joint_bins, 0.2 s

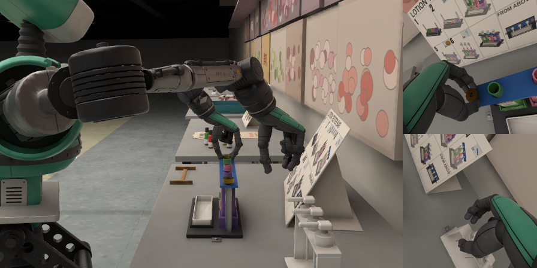R joints 127 70 -117 112 81 -57 34, 518 -262 1065, 0 0 -100, 98 21 0, 38, tips 15 20 125, 24 74 125, 7 74 126, -10 40 66, -22 40 59. L joints 111 45 -111 106 65 -60 66, 550 131 1003, -1 1 -100, -100 7 1, 19, tips 16 -30 124, 24 -64 125, 6 -64 125, -10 -40 59, -21 -39 54. Torso joints 284. Base. Camera 83 -1092 1297, 30 94 -17, 95 -31 -1

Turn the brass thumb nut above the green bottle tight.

128 128 128 128 128 128 128 101 128 128 128 128 128 128 128 128 128 128 128 128 128 128 128 125 139 130 117 176 163 23 13 128 130 129 128 127 129 128 127 129 128 127 127 128 127 127 128 128 128 128
